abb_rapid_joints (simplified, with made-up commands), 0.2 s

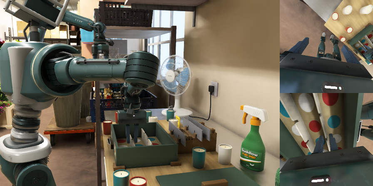R joints 104 72 -124 135 -102 73 0, 306 -274 62, 0 0 -100, -89 46 0, 19. L joints 159 20 -144 105 -29 71 -139, 395 138 332, 0 0 -100, 0 -100 0, 110. Torso joints 474. Base. Camera -236 -1016 407, 61 78 -16, 79 -62 1
T_ROB_R: MoveAbsJ [103.8,72.3,-123.8,134.9,-102.1,72.6,0.4], v10, fine, tool0;
T_ROB_R: g_MoveTo 19.1;
T_ROB_L: MoveAbsJ [159.2,19.6,-143.7,104.7,-29.3,71.2,-138.7], v10, fine, tool0;
T_ROB_L: g_MoveTo 110.0;
Set_torso [473.8];
Set_base [0.0,0.0,0.0];

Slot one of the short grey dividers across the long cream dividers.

T_ROB_R: MoveAbsJ [107.5,73.8,-120.7,135.2,-96.8,76.9,-2.0], v150, fine, tool0;
T_ROB_R: g_MoveTo 10.1;
